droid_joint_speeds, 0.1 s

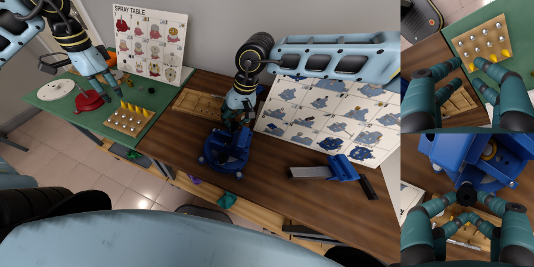R joints 117 22 -110 99 -67 77 143, 443 -43 92, 0 0 -100, -29 96 0, 23, tips 18 -20 130, 19 19 131, -19 7 129, -19 -3 128. L joints 106 77 -81 111 -77 111 89, 399 350 181, 0 0 -100, 62 79 0, 16, tips 19 17 131, 19 -16 131, -19 -16 131, -19 16 131. Torso joints 619. Base. Camera 123 15 457, 55 10 -83, 19 -98 0

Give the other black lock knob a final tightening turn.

[0.04, 0.02, -0.05, 0.01, 0.03, -0.03, 0.44, 0.93, 0.000, 0.000, 0.000, -0.010, -0.003, 0.001, 0.000, 0.000, 0.000, 0.000, 0.000, 0.000, 0.00, 0.00, 0.00, 0.00, 0.00, 0.00, 0.00, 0.86, 0.000, 0.000, 0.000, 0.000, 0.000, 0.000, 0.000, 0.000, 0.000, 0.000, 0.000, 0.000, 0.000, 0.000, 0.000, 0.00]
